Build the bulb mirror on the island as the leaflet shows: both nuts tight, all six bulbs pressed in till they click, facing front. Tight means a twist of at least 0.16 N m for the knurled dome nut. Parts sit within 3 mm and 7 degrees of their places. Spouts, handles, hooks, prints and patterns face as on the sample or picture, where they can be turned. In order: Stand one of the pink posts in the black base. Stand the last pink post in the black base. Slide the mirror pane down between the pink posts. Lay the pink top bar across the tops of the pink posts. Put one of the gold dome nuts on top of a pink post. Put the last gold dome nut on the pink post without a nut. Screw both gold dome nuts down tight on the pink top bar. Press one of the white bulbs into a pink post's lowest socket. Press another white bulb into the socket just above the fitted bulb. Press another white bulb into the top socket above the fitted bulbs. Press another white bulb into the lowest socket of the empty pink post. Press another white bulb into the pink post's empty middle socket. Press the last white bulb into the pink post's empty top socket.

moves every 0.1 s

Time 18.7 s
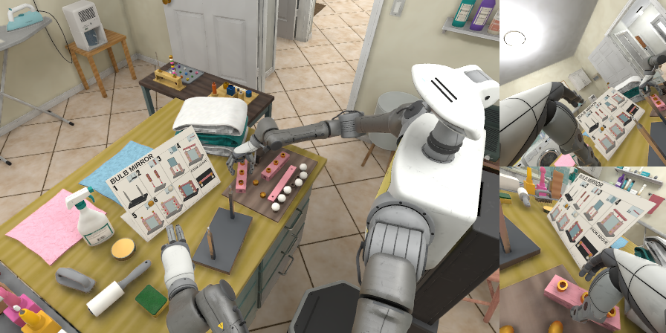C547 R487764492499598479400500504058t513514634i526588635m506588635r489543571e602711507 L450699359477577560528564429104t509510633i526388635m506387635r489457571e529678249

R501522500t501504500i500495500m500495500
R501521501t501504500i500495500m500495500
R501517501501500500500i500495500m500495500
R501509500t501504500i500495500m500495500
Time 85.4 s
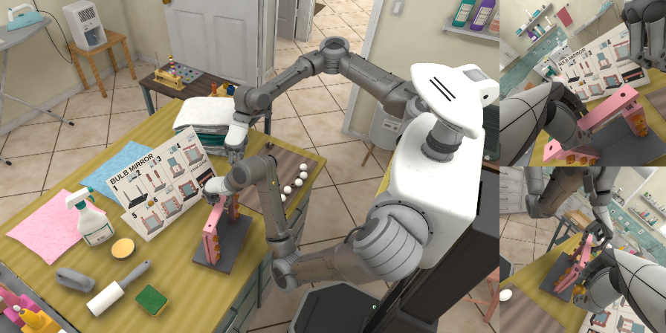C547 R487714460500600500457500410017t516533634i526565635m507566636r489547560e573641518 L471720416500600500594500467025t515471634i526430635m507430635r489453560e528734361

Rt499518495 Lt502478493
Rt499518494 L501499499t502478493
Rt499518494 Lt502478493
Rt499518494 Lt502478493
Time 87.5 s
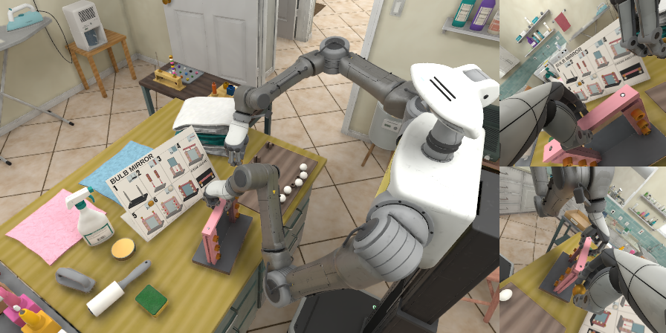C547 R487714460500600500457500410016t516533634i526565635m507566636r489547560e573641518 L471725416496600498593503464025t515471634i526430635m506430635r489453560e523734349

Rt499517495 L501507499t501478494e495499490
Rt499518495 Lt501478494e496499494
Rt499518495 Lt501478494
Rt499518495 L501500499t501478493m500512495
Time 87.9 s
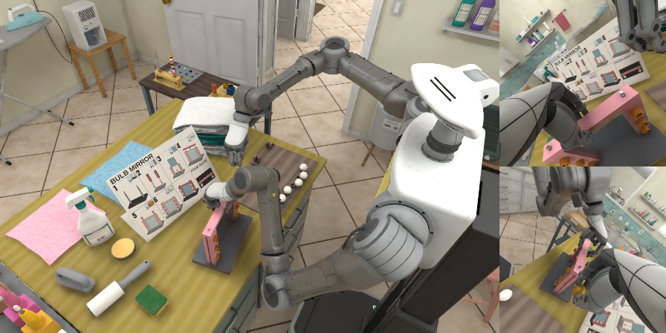C547 R487714460500600500457500410017t516533634i526565635m507566636r489547560e573641518 L471727416496600498593503464025t515471634i526430635m506430635r489453560e522734346

Rt499518494 Lt501478493
Rt499518494 Lt501483495i499507498m500509496
Rt499518494 Lt500494499i500502499m499503499
Rt499517495 Lt500501500i500499500m499500500
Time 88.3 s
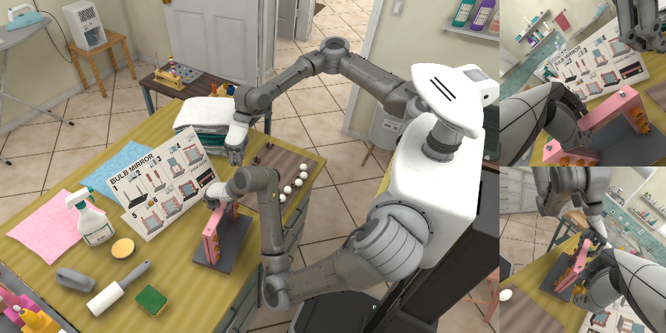C547 R487714460500600500457500410016t516533634i526565635m507566636r489547560e573641518 L471727416496600498593503464027t515472634i526429635m506429635r489453560e522734346

Rt499517495 Lm500499500
Rt499518495 Lt500501500i500499500
Rt499518495 Li500499500m500499500
Rt499518495 Lt500503500i500497500m500497500
Rt499518494 Lt499506500i500494500m500492500r500501503
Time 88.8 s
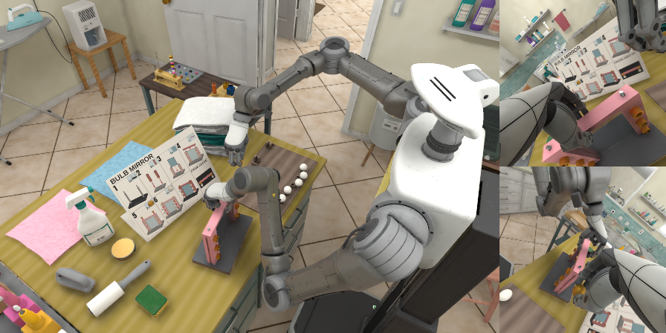C547 R487714460500600500457500410017t516533634i526565635m507566636r489547560e573641518 L471727416496600498593503464033t514475634i526426635m507427635r489453561e522734346

Rt499518494 Lt499508500i500491500m500490500r500501505
Rt499518494 Lt499507500i500491500m500490500r500501506
Rt499517495 Li500494500r500501506
Rt499517495 Lr500502505
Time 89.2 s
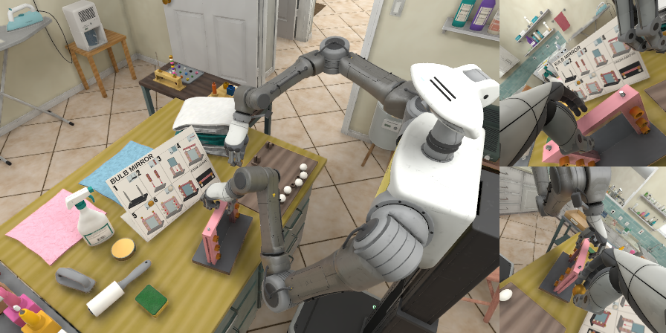C547 R487714460500600500457500410016t516533634i526565635m507566636r489547560e573641518 L471727416496600498593503464051t513483634i526416635m507415635r489455568e522734346

Rt499518495 Lr500502504
Rt499518495
Rt499518495 L501498499
Rt499518494 L501491499e489494500
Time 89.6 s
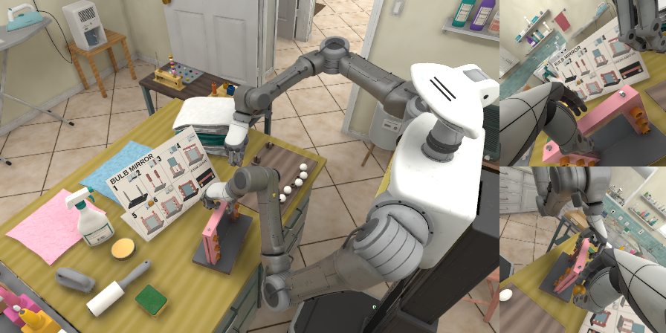C547 R487714460500600500457500410017t516533634i526565635m507566636r489547560e573641518 L471727416496600498593503464052t513483634i526416635m507415635r489457571e522734346

Rt499518494 L501482499e483490502
Rt499518494 L500475499e479486505
Rt498517495 L500471497501501500500e481486507
Rt498517495 L498471489503505503500
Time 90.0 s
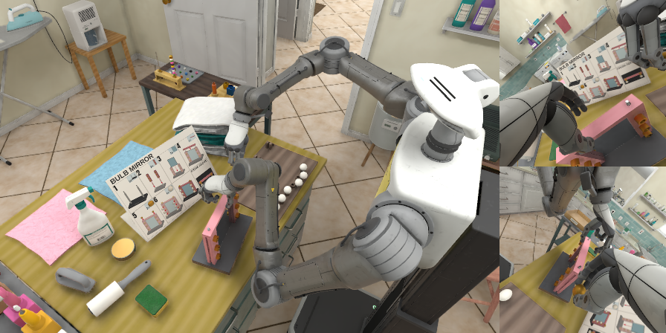C547 R487714460500600500457500410016t516533634i526565635m507566636r489547560e573641518 L471716416496600499593504463052t513483634i526416635m507415635r489457571e514729348

Rt498518495 L495475481505509505500
Rt498518495 L493483473507512506500
Rt498518494 L491490469509513507500
Rt498518494 L491494468510514508500
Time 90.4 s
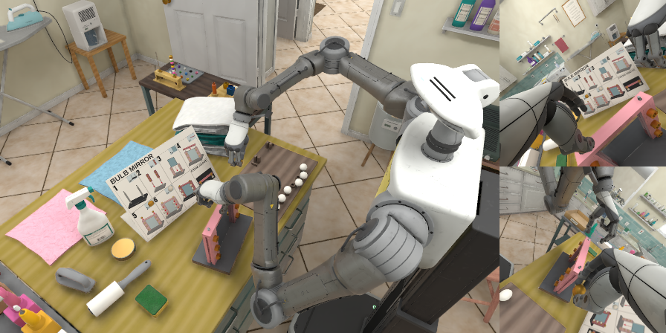C547 R487714460500600500457500409016t516533634i526565635m507566636r489547560e573641518 L467710405487598511584517448052t513483634i526416635m507415635r489457571e514730335

R500499498t498518494 L491495469509514508500
R498497491t498517495 L491495470509514508500
R495494482t498517495 L490495470509514508500
R490491470t498518495e480494486 L490495469509514508500
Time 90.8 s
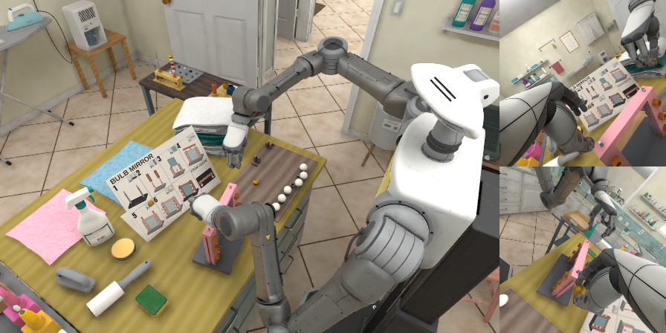C547 R485713455500600500457500410017t516533634i526565635m507566636r489547560e571641516 L462708393479594527568534435052t513483634i526416635m507415635r489457571e521732314

R486491459t498518495e473493480 L490495468509514508500
R483494452t498518494e468497475 L491496469510513508500
R482498449t498518494e467501472 L490496469510513508500
R482500449t498518494e468501470 L490495470509514508500
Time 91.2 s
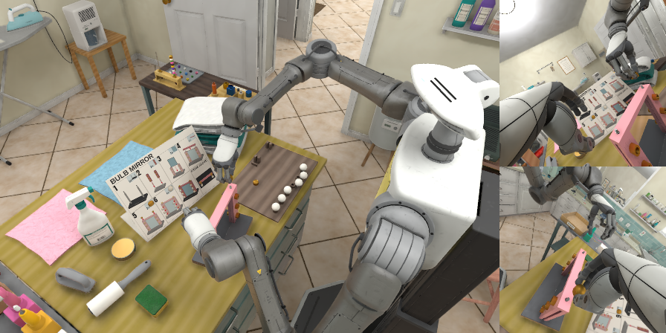C547 R477711435501600500458500409016t516533634i526565635m507566636r489547560e559639507 L458706381476586544549550429052t513483634i526416635m507415635r489457571e529730295

R482502449t498518495e468502467 L491495472509514507500
R483501449t498518495e469503465 L493496475508512506500e508482465
R483501449t498518495e470504463 L494497479507509506500e505485473
R482501450t498518494e472504460 L495497484505507505500e502489482
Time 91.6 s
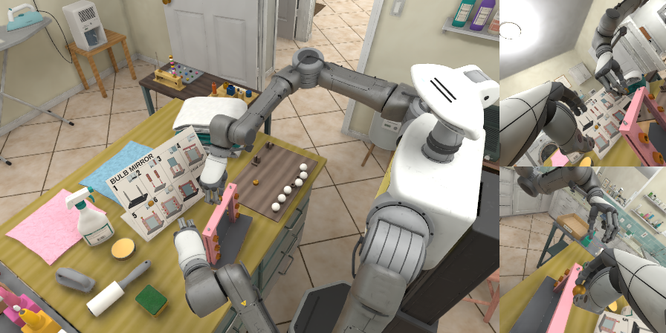C547 R469712413501600500458500409017t516533634i526565635m507566636r489547560e546639492 L454704371476579557532562428052t513483634i526416635m507415635r489457571e534723279

R483503451t498518494e473505458 L497497489504506503500
R485506456t498518494e477510461 L500497495
R488511463t498518495e482514466 L501498499501501500500
R493514478t498518495e489513477
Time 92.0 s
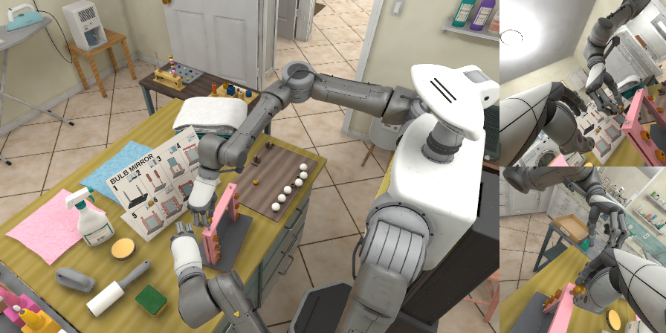C547 R463716395501600500458501409017t516533634i526565635m507566636r489547560e536642476 L453704369477577560528564429052t513483634i526416635m507415635r489457571e534721276

R498515492t498518495e493512487
R501509499t498518494
Rt498518494
Rt498518494
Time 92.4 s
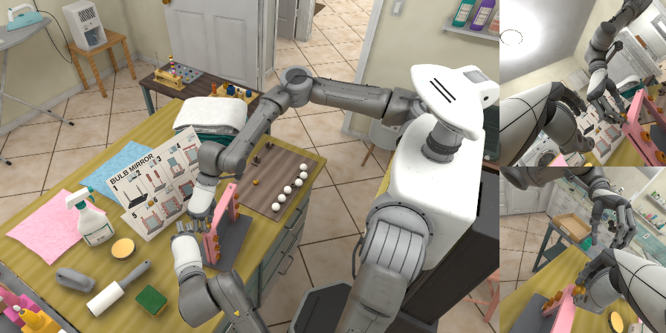C547 R462719394500600500457500409016t516533634i526565635m507566636r489547560e535644473 L453704369477577560528564429052t513483634i526416635m507415635r489457571e534721276

Rt498517495
Rt498517495
Rt498518495
R502499502t498518494 L502499501
Rt498518494 L503498502
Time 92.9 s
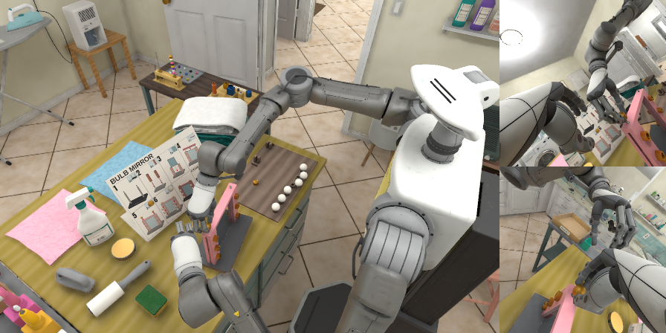C547 R462719394500600500457500409017t516533634i526565635m507566636r489547560e535644473 L453704369477577560528564429052t513483634i526416635m507415635r489457571e534721276

Rt498518494
R502498501t498517495
Rt498517495
Rt498518495
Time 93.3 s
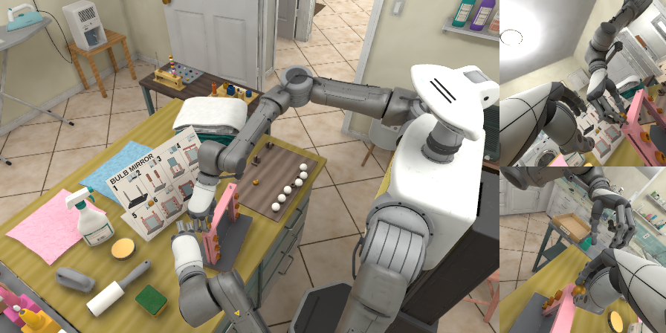C547 R462719394500600500457500409017t516533634i526565635m507566636r489547560e535644473 L453703369477577560528564429052t513483634i526416635m507415635r489457571e534721276

R503501500t498515495i498492497m500492496
R504504501500499500500t497514496m500493497
R504506501t497513496i498493497m500494497
R503507501t497513496i499494498m500495498
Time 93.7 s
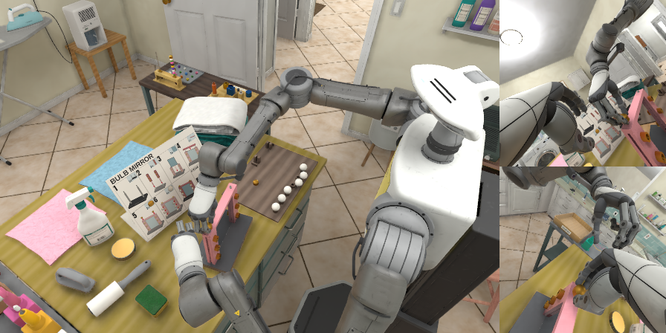C547 R463721394500600500458500409017t515532634i526565635m507566635r489547560e535645474 L453703369477577560528564429052t513483634i526416635m507415635r489457571e534721276

R502505500500507501500t497512497e499492497
R502503501500519501500t497512497e498472494
R502500502500527500500t497511497e500474497
R503501501500530499500t497511497e503505507
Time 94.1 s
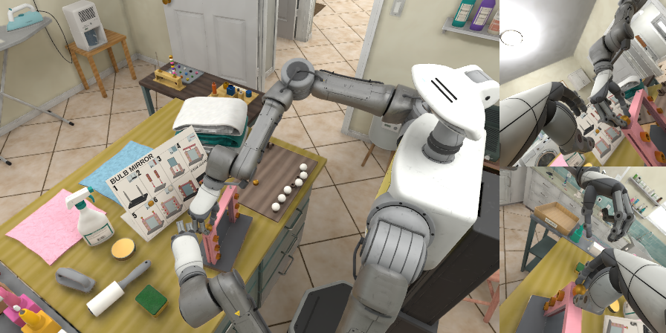C547 R463722394500600500435500424017t516532634i526565635m507566636r489547560e535637473 L454703369477577560528564429052t513483634i526416635m507415635r489457571e534721276

R503501501500538500500t497511497e504542514
R503501501500548501500t497511497i498494498e503542506
R503500501500554501500t497511497
R502500500500556501500t497510497
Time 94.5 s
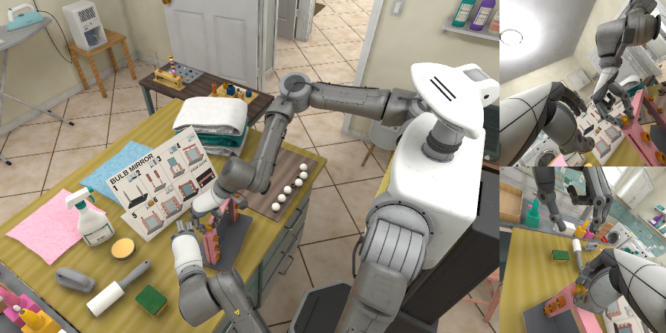C547 R463722394501600500401500483017t516533634i526566635m507567636r489547560e536651474 L453703369477577560528564429052t513483634i526416635m507415635r489457571e534721277

R502500500500557501500t497510497e487517463
R502500501501556501500t497510497
R503500501501541500500t497510497
R503500501501519500500t497511497
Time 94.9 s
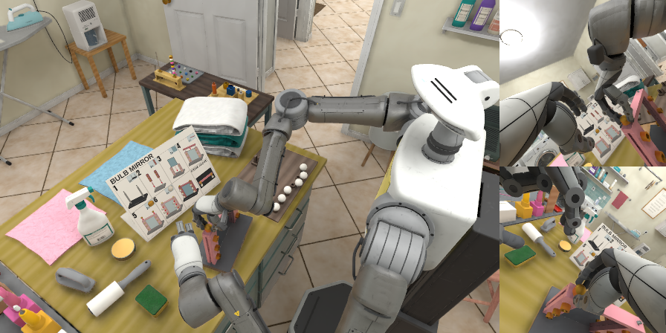C547 R463722394500600499412500548018t516532634i525565635m507566635r489547560e532657460 L453704369477577560528564429052t513483634i526416635m507415635r489457571e534721277

Rt497511497
R503499501t497511497
Rt497510498i499494499m500495499 Lt500499500
Rt499504499i500497499m500498499 Lt501495500i500504500m500504500
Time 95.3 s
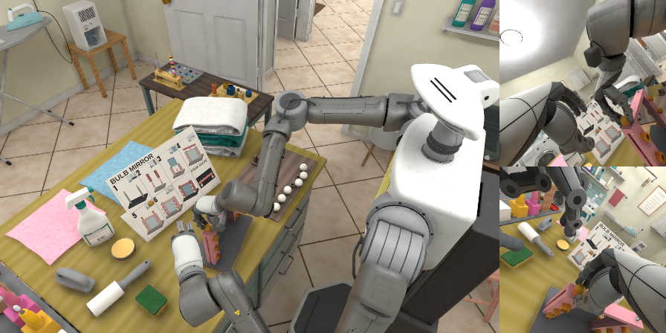C547 R463722394499600500413500549018t516532634i526566636m507566636r489547560e531657459 L453703369477577560528564429051t513483634i526416635m507415635r489457571e534721277

Rt500499500i500500499m500500499 L502498500t501492500i500507500m500507500
R503498501i500501500m500500499 Lt502490500i500510500m500510500
Rt500499500m500501500 Lt502489500i500510500m500511500
R502497501t500499500i499501500 Lt502490500i500511500m500511500
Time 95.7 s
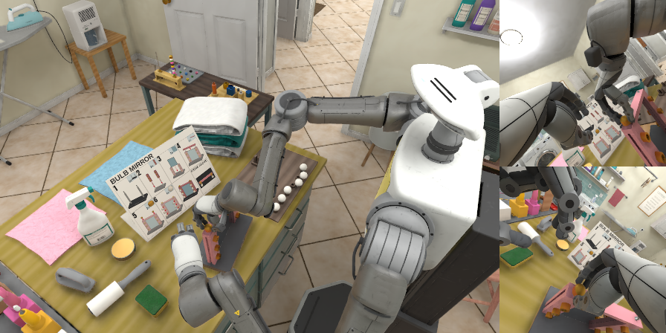C547 R463722395500600500413500549021t515531634i526568636m507568636r489547560e531657459 L453703369477577560528564429026t515470634i526428635m507428635r489457571e534721277

R502497500t500498500i499501500m500502500 Lt500499500i500501500m500501500
R502491501t499495500i499506499m500506500r500499502 Lt500493498i499504499m500504499r500500498
R504483502500499500500t499492500i500511499m500510500r500498505e499488502 Lt500499500i500502500m500502500r501500500
R512481512500495500500t499491500i500512500m499510500r500497507e504485519 Lt500497500i500504500m500504500r500500501
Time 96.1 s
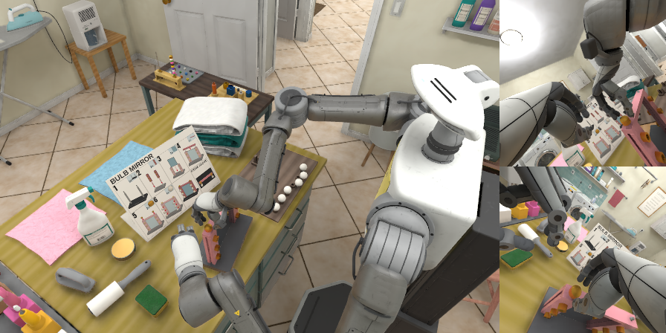C547 R464718395499600500412500548036t514524634i525577635m507576636r489545564e531655460 L453703369477577560528564429017t516466634i526433635m507432635r490457571e534721277

R523484524500491500500t499495500i500507501r500498507e510488536 Lt500499500i500500501m500501500r500500501
R531492535500487500500i500502500r500499505e518493550 Lt501489497i499505499m500506498r500499498
R536499540500485500500i500499500r500500503e525497556 L502498502t500500501i500501500m500501500r500499500
R538503542500484499500e529498555 Lt500498500i500502499m500501500r500500501
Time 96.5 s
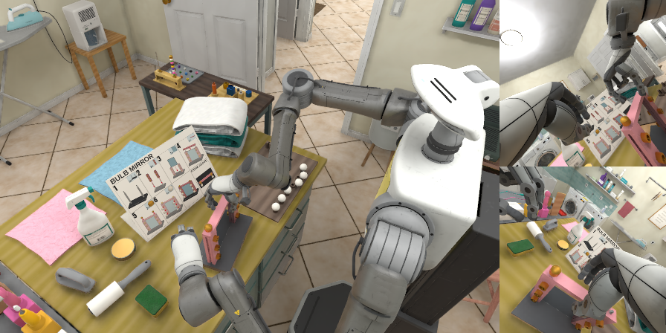C547 R476715410499600500405499530044t514521634i525581635m506581636r489543570e538651480 L453703370477577560528564429010t517462634i525436635m507436634r489456571e534721277

R539504541500484499500r500500501e533499553 Lt499505501i500498500m500498501
R538505541500484499500e537499552
R538506542500484499500e543499551 Li500499501e496502500
R536507543500484499500e547499548
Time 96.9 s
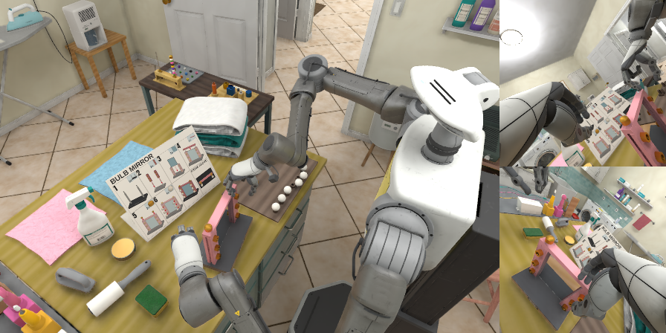C547 R491717427499600500400499507044t514521634i525580636m506581636r489543571e554650502 L453703369477577560528564429014t516465634i525434635m507434635r489456572e534722276

R534508544500484499500e550497544
R532514545500485499500e551499539
R528516546499485499500e551498534
R523520546499485499500
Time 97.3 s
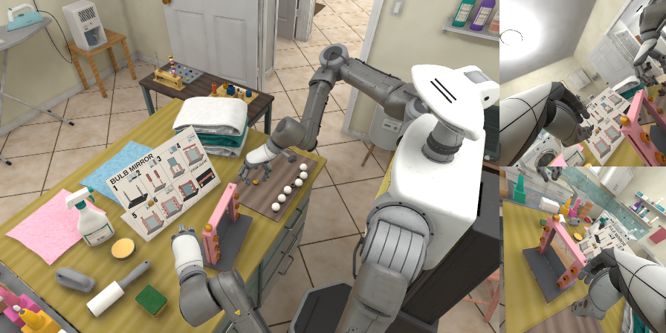C547 R503723446500600500401500484044t514521634i525580636m506581636r489543571e576650520 L454703369477577560528564429014t516465634i525434636m507434635r489456572e534721276

R518523546500486500500
R512528545500487500500
R507531544500489500500
R501534542500490500500
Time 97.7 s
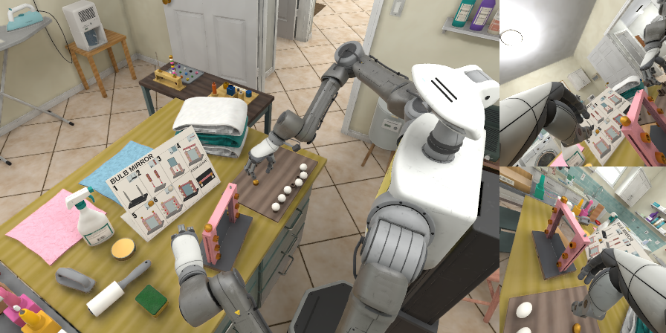C547 R507736465500600500406500467044t514521634i525580636m506581636r489543571e592651527 L454703369477577560528564429014t516465634i525434636m507434635r489456572e534721276

R497536541500491500500e503501501
R495536539500491500500e494500498
R494536538500491500500
R495536533500493500500
